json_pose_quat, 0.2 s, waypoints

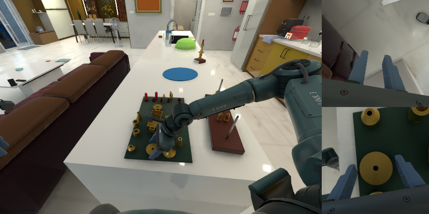R 406 -115 31, 17 47 -87, 94 -34 0, 67. L 530 361 121, 0 1 -100, -97 -25 0, 27. Base. Head -22 38. Camera 109 -32 486, 73 -29 -62, -37 -93 0
{"right": {"position": [0.406, -0.115, 0.031], "rotation": [0.148, -0.792, -0.554, -0.212], "gripper": 0.067}, "left": {"position": [0.530, 0.361, 0.121], "rotation": [0.003, -0.791, 0.612, 0.004], "gripper": 0.027}, "base": [0.000, 0.000, 0.000], "head": [-0.383, 0.664]}

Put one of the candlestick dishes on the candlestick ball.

{"right": {"position": [0.406, -0.116, 0.027], "rotation": [0.148, -0.792, -0.553, -0.212]}, "left": {"rotation": [0.004, -0.791, 0.612, 0.003]}}
